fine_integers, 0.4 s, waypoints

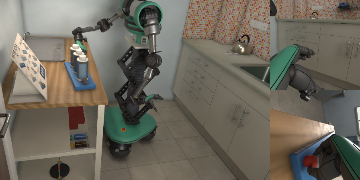R 464 39 897, 39 31 -87, -62 78 0, 13, tips 15 27 124, 15 66 125, 7 45 63, -10 43 56, -22 42 50. L -112 350 652, -77 31 -55, 60 63 -48, 96, tips 15 12 123, 21 -106 124, 4 -106 125, -13 -107 122, -28 -104 102. Base. Camera 611 1662 1532, -32 -82 -47, -95 30 12
46431,3924,89719,-8715,24906,2374,1345,1477,2662,12391,1499,6562,12517,651,4452,6293,-995,4251,5589,-2187,4177,5044,-11172,34973,65159,-10387,-18927,1332,9600,1509,1201,12308,2106,-10568,12422,400,-10623,12529,-1250,-10688,12155,-2811,-10442,10219,0,0,0

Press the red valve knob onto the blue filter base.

46455,4038,88692,-8689,24878,2382,0,2177,7362,9791,2499,1862,9617,650,4461,6295,-1011,4255,5580,-2149,4179,5031,-11176,34994,65152,-10388,-18927,1334,9600,1509,1201,12308,2106,-10568,12422,400,-10623,12529,-1251,-10688,12155,-2811,-10442,10219,1,-3,1
